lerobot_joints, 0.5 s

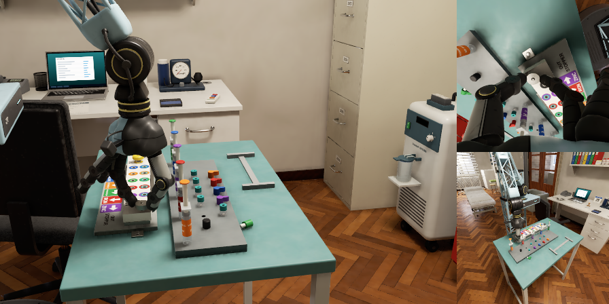R joints 69 33 32 123 -33 32 -152, 455 -359 62, 0 0 -100, -76 65 0, 25, tips 0 -24 176, 30 125 157, 0 24 178, -30 125 157. Torso joints 522. Camera 394 -1228 466, 25 91 -34, 96 -27 -1
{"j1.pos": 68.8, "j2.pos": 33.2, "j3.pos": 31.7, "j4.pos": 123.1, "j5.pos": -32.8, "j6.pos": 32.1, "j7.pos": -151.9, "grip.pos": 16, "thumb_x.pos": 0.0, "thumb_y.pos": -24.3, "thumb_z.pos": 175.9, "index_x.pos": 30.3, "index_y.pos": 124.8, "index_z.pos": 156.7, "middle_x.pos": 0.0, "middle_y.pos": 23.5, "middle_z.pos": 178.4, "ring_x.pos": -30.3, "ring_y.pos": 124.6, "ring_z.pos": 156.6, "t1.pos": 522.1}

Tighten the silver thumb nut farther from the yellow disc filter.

{"j1.pos": 59.2, "j2.pos": 30.9, "j3.pos": 20.1, "j4.pos": 122.9, "j5.pos": -20.9, "j6.pos": 29.4, "j7.pos": -115.8, "grip.pos": 4, "thumb_x.pos": 0.0, "thumb_y.pos": -13.1, "thumb_z.pos": 171.8, "index_x.pos": 30.3, "index_y.pos": 111.1, "index_z.pos": 167.5, "middle_x.pos": 0.0, "middle_y.pos": 6.1, "middle_z.pos": 172.1, "ring_x.pos": -30.3, "ring_y.pos": 110.4, "ring_z.pos": 169.1, "t1.pos": 522.0}
